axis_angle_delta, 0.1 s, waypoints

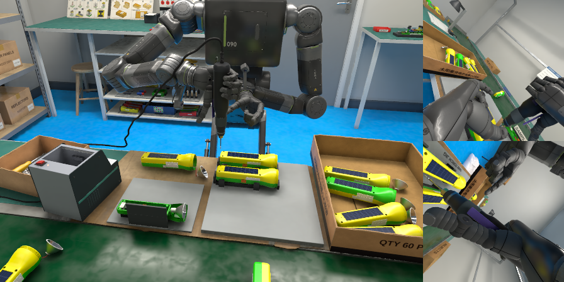R 497 -15 1020, 85 52 -5, -52 85 -10, 20, tips 120 -2 27, 20 36 83, 5 31 82, -14 37 82, -27 34 82. L 375 6 916, 87 -48 -5, -48 -88 0, 54, tips 15 1 124, 15 -94 125, 6 -43 74, -10 -40 66, -21 -39 59. Camera 1252 2 1322, -86 -9 -50, -10 99 1

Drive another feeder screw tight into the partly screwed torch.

right position: -0.1 0.9 -1.7; rotation: -0.25 0.48 0.84 1.0; gripper: 1.9; thumb: 0.0 0.0 0.1; index: 0.0 -0.2 -0.7; middle: 0.0 -0.2 -0.5; ring: -0.1 0.1 -0.5; little: -0.1 -0.3 -0.4
left position: -0.1 0.0 0.0; rotation: -0.25 0.54 0.80 0.5; gripper: 5.4; thumb: 0.0 0.0 0.0; index: 0.0 0.0 0.0; middle: -0.1 0.0 0.0; ring: 0.0 0.0 0.0; little: 0.0 0.0 0.0
